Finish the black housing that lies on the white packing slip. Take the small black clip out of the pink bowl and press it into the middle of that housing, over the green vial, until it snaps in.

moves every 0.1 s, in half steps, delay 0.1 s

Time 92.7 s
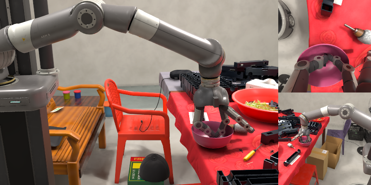C519 R560623498507600501599493510000t500500669i530626656m500517681r470626656e461523505

R498474500
R500466500
R500458500
R500452500
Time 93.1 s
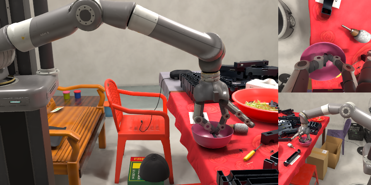C519 R560617498507600501599493510000t500500669i530626656m500517681r470626656e460520505

R500452500
R498456500
R500468500
R500478500
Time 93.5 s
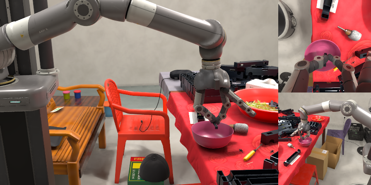C519 R560607498507600501599493510000t500500669i530626656m500517681r470626656e458516505

R500490500
hold
hold
hold
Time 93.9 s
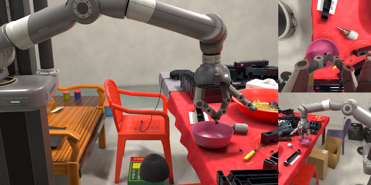C519 R560605498507600501599493510000t500500669i530626656m500517681r470626656e458516505

R498500500
hold
hold
hold
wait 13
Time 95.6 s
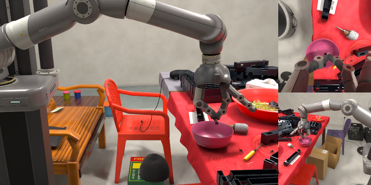C519 R560605498507600501599493510000t500500669i530626656m500517681r470626656e458516505

hold
hold
hold
hold
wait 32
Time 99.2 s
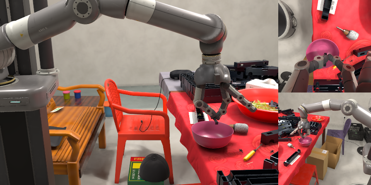C519 R560605498507600501599493510000t500500669i530626656m500517681r470626656e458516505

hold
hold
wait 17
R500490504
R501478510
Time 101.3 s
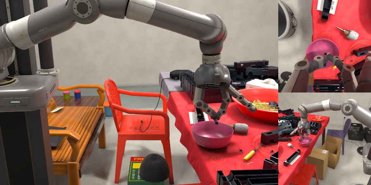C519 R560604498507600501599493510000t500500669i530626656m500517681r470626656e458516505

R500470522504502498500
R497472538510504499500
R495482558520508498500
R495496576528510497500
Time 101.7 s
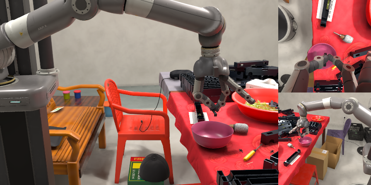C519 R559599507508599509599491506000t500500669i530626656m500517681r470626656e456512506

R493502580530510497500
R493502582532512497500
R492502584535512495500
R493502582533512495500
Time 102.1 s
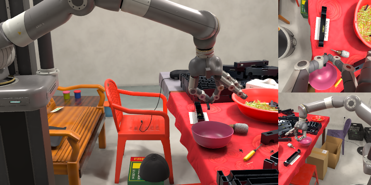C519 R558600528514593534599488493000t500500669i530626656m500517681r470626656e454508503

R491502572528510497500
R493502558524508496500
R497500538518506498500
R498500524512504499500
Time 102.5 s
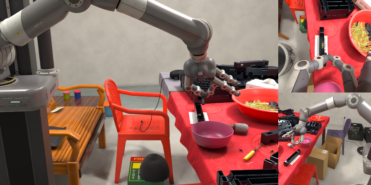C519 R557600539517587546598488486000t500500669i530626656m500517681r470626656e452506500

R499500512
hold
hold
hold
hold
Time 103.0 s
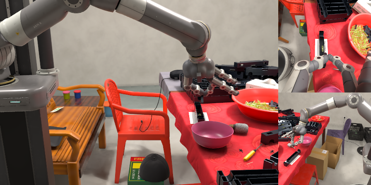C519 R557600541518586548598488485000t500500669i530626656m500517681r470626656e452506500

hold
hold
hold
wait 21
R499506506502498500500
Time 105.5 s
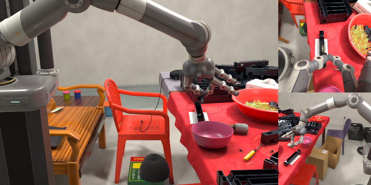C519 R557600541518586548598488485000t500500669i530626656m500517681r470626656e452506500

R501512512506496501500
R502522518512496505500
R504528524515494507500
R506534527518492506500
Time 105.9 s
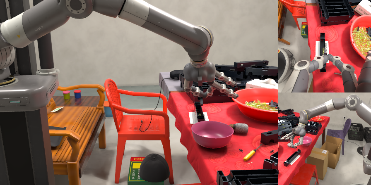C519 R557604545513582555599493488000t500500669i530626656m500517681r470626656e456513498

R504536526518492506500
R502538518520496504500
R503540508522498500500
R502536498520498500500
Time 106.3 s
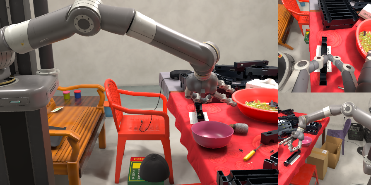C519 R558614549508572569600497492000t500500669i530626656m500517681r470626656e460526495

R503532494516500499500
R502522498512500499500
R500516498506500499500
R502510500
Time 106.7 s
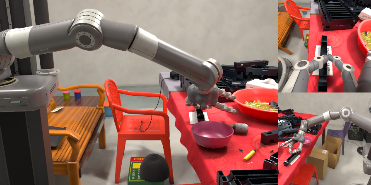C519 R558619549508567574600497492000t500500669i530626656m500517681r470626656e461534492

R502506502
R500506504
R499504506
hold
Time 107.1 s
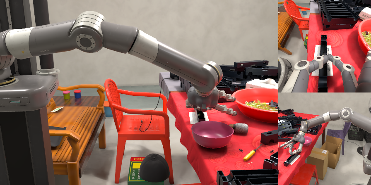C519 R559619550508567574600497492000t500500669i530626656m500517681r470626656e462535492

hold
hold
hold
hold
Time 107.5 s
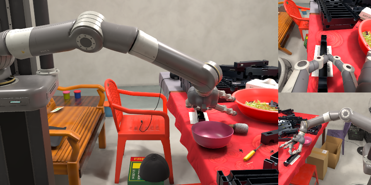C519 R559619550508567574600497492000t500500669i530626656m500517681r470626656e462535492

hold
hold
hold
hold
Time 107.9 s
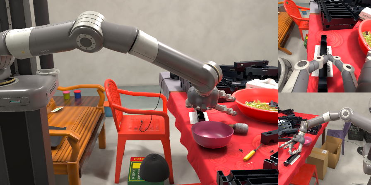C519 R559619550508567574600497492000t500500669i530626656m500517681r470626656e462535492

hold
hold
hold
hold
hold
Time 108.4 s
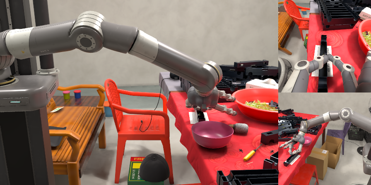C519 R559619550508567574600497492000t500500669i530626656m500517681r470626656e462535492

hold
hold
hold
hold
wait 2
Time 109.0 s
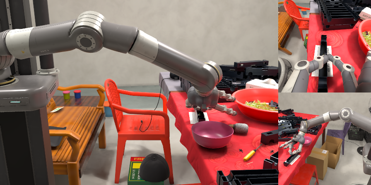C519 R559619550508567574600497492000t500500669i530626656m500517681r470626656e462535492

hold
hold
hold
hold
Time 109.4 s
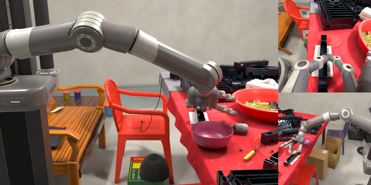C519 R559619550508567574600497492000t500500669i530626656m500517681r470626656e462535492

hold
hold
hold
hold
hold
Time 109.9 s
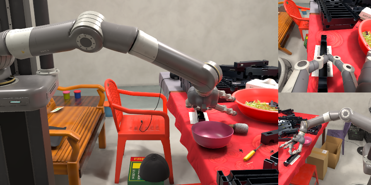C519 R559619550508567574600497492000t500500669i530626656m500517681r470626656e462535492

R500500502
hold
R498500502
hold
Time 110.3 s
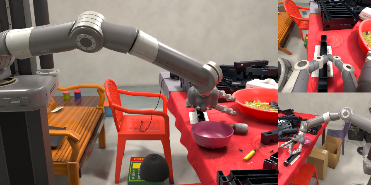C519 R558620550508567574600497492000t500500669i530626656m500517681r470626656e462535492

hold
hold
hold
hold
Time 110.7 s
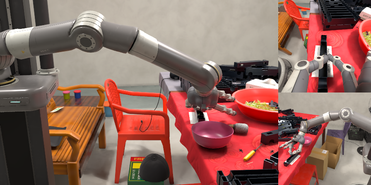C519 R558620550508567574600497492000t500500669i530626656m500517681r470626656e462535492

Rt500499500m500505499
Rm500506501
Rm500511503
Rt500499502m500511503
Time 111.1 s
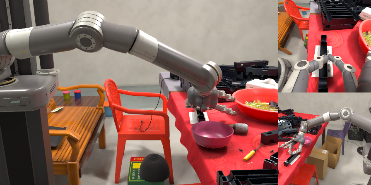C519 R558620550508567574600497492000t500499669i530626656m500522681r470626656e462535492

Rt500499502m500511502
Rt500500501m500511502
Rt500501499m500511501
Rm500511501
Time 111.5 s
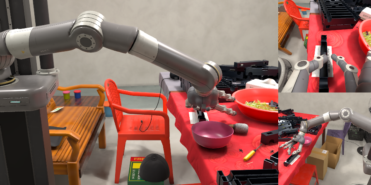C519 R558620550508567574600497492013t500499670i530626656m500535684r470626656e462535492

Rm500511501
Rm500511501
Rm500511500
Rm500512500
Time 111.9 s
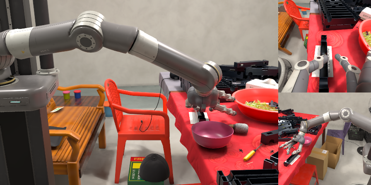C519 R558620550508567574600497492027t500500669i530626656m500550685r470626656e462535492

R500498500m500515499
R500494500m500515498
R500488500m500515498
R500482500m500515497
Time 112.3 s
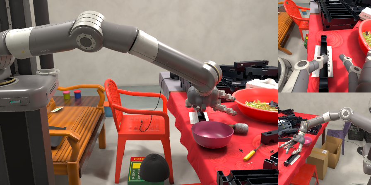C519 R558619550508567574600497492042t500500669i530626656m500565684r470626656e462534492

R500478500496500502500m500515496
R500482502490500503500m500515496
R500488502484500503500m500511497
R502490500480500502500m500508498
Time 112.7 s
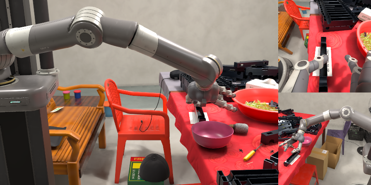C519 R558615550507571570600498492060t500500669i530626656m500584680r470626656e461530495

R502488502478500504500m500505498
R502490502478498504500
R502490502480498502500
R500492502484500503500m500501500
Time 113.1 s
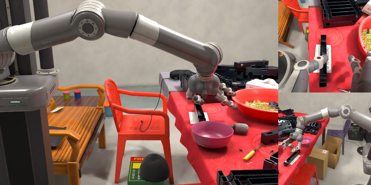C519 R559613550505582558600499493067t500500669i530626656m500590678r470626656e462526503

R500494500488500503500
R500496500492500501500
R500498502494500499500
hold
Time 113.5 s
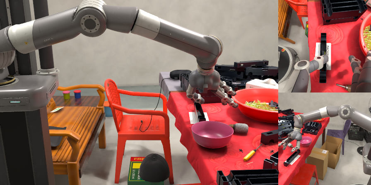C519 R559612550504586551600500492067t500500669i530626656m500591678r470626656e462524507

hold
hold
Rt500496503
Rt500478510
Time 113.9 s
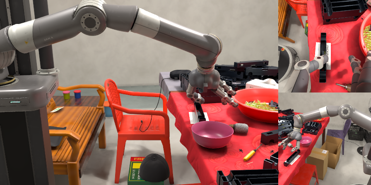C519 R559612550504587550600499492068t500499670i530626656m500591678r470626656e462524507

Rt500441515i500499501r500499501
Rt500426509
Rt500433499
Rt500456492i500499501r500499501
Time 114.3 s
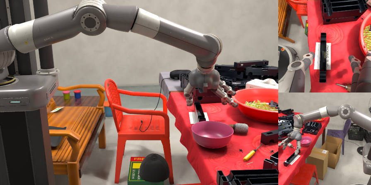C519 R559612550504587550600499492134t500433684i530625656m500591678r470625656e462524507

Rt500474492
Rt500485494
Rt500493497
R498500498498498502500
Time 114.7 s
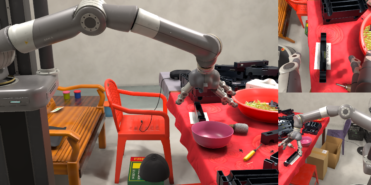C519 R559612550504587550600499492152t500408676i530625657m500591678r470625657e462524507

R492498495496496504500
R487496493492494503500
R479492490486492505500
R473492487481490506500
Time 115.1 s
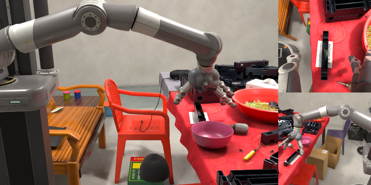C519 R555611548499591542600503498152t500407676i530625657m500591678r470625657e462523509

R467490485477486510500
R464488481475484512500
R461488482473484512500
R461488482473482510500
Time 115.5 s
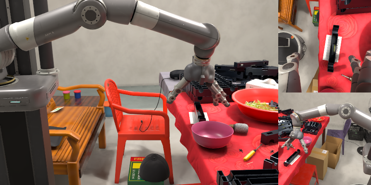C519 R547609543488596524599511508152t500407676i530625657m500591678r470625657e460519516

R463488485473482510500
R463490485471484511500
R463488485471484511500
R469494487477486510500
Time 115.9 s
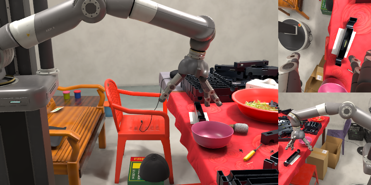C519 R540607540480598504597519516152t500407676i530625657m500591678r470625657e459516523

R479506492483490509500
R488516495489494505500
R494520499
R496518500
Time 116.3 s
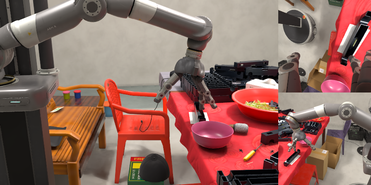C519 R537610538476597495595524519152t500407676i530625657m500591678r470625657e459517526

R500516500
R500516500
R500516500
R500516500
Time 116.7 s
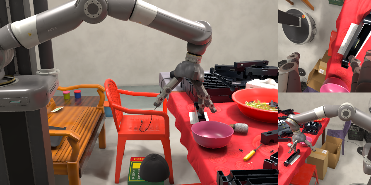C519 R537614538476597495595524519152t500407676i530625657m500591678r470625657e460518526

R500518502
R498520500
R498518500
R500514500
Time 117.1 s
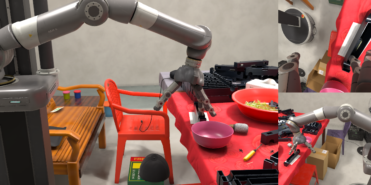C519 R537618538476597495595524519152t500407676i530625657m500591678r470625657e460520526

R500510500
R500508500
R500508500
hold
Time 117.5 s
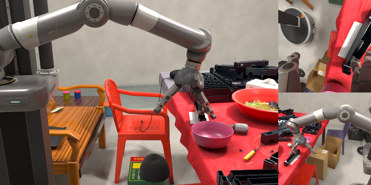C519 R537620538476597495595524519152t500407676i530625657m500591678r470625657e461521526

hold
hold
R498500504500502500500
R497500508500504500500
R499500512500510500500
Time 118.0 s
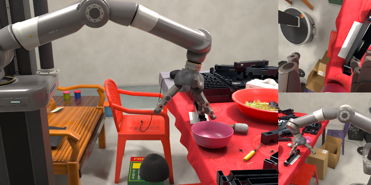C519 R537620539476597496595524518152t500407676i530625657m500591678r470625657e461521527

R499500516500516500500
R498500518500520500500
R498500520500522500500
R498500518500522500500
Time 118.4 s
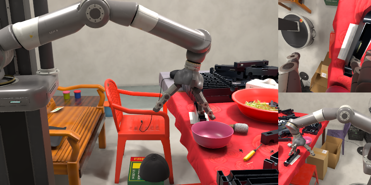C519 R537620543476597498597524506152t500407676i530625657m500591678r470625657e461522528

R498500518500522500500
R500498520500522500500
R502498520502522500500
R502500520502522500500
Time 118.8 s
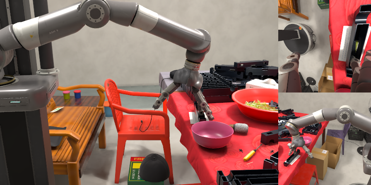C519 R537620548476597503596524487152t500407676i530625657m500591678r470625657e461522529

R502500518500522500500
R503500516500518500500
R503500512500512500500
R501498506500508500500
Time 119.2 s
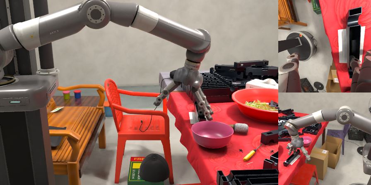C519 R537620551476597506593524473152t500407676i530625657m500591678r470625657e461523530

hold
hold
hold
R498494496500496500500
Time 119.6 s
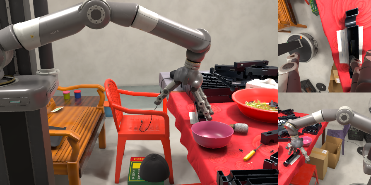C519 R538620552477597507593524472152t500407676i530625657m500591678r470625657e461523530

R497488494500492500500
R496482496500488498500
R498480500500484498500
R497488506500482500500
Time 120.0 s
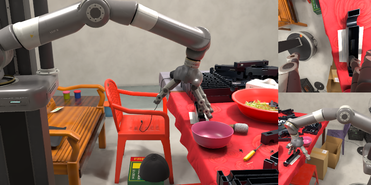C519 R537617551477597505595524480152t500407676i530625657m500591678r470625657e460520530

R499498512500482498500
R499502516500484498500
R499500516498484498500
R499504512498488496500
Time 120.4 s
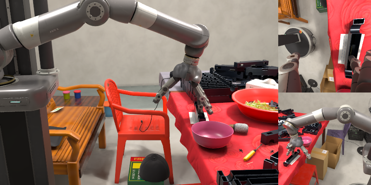C519 R537617553477597502597523491152t500407676i530625657m500591678r470625657e460521532

R499508510
R500508504
R500512502
R498512502502500504500
